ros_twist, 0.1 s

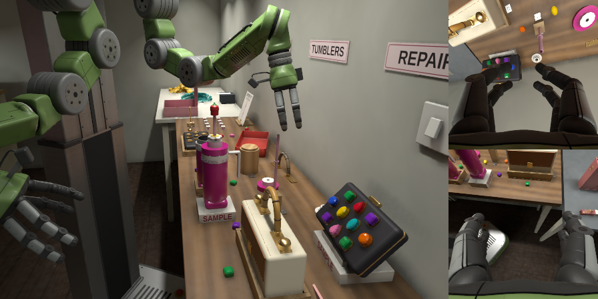R 258 -432 191, 57 50 -65, 64 -77 -2, 126, tips 18 -74 147, 18 74 147, -18 74 147, -18 -74 147. L 580 19 297, 26 -9 -96, -16 98 -13, 38, tips 18 27 147, 18 -27 147, -18 -27 147, -18 27 147. Base. Camera 694 -777 513, -33 88 -35, 93 36 0

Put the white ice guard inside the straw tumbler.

right_twist: {linear: {x: 0.006, y: -0.001, z: -0.002}, angular: {x: 0.00, y: 0.00, z: 0.00}}
right_gripper: {position: 0.126}
right_thumb: {thumb_x: 0.000, thumb_y: 0.000, thumb_z: 0.000}
right_index: {index_x: 0.000, index_y: 0.000, index_z: 0.000}
right_middle: {middle_x: 0.000, middle_y: 0.000, middle_z: 0.000}
right_ring: {ring_x: 0.000, ring_y: 0.000, ring_z: 0.000}
left_twist: {linear: {x: 0.143, y: 0.068, z: -0.071}, angular: {x: -0.56, y: -0.09, z: 1.55}}
left_gripper: {position: 0.038}
left_thumb: {thumb_x: 0.000, thumb_y: 0.000, thumb_z: 0.000}
left_index: {index_x: 0.000, index_y: 0.000, index_z: 0.000}
left_middle: {middle_x: 0.000, middle_y: 0.000, middle_z: 0.000}
left_ring: {ring_x: 0.000, ring_y: 0.000, ring_z: 0.000}
cmd_vel: {linear: {x: 0.000, y: 0.000}, angular: {z: 0.00}}
